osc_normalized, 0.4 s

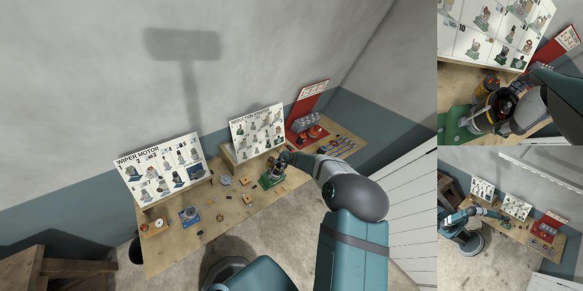R 532 488 219, 0 -1 -100, 70 71 0, 69, tips 15 7 125, 23 90 126, 6 91 125. Base. Head 62 50. Camera -23 242 961, 30 57 -77, 88 -47 0

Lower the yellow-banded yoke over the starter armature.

[0.001, -0.004, -0.059, 0.000, 0.000, 0.000, -0.12, 0.000, 0.000, 0.000, 0.000, 0.000, 0.000, 0.000, 0.000, 0.000, 0.000, 0.000, 0.000, 0.000, 0.000]
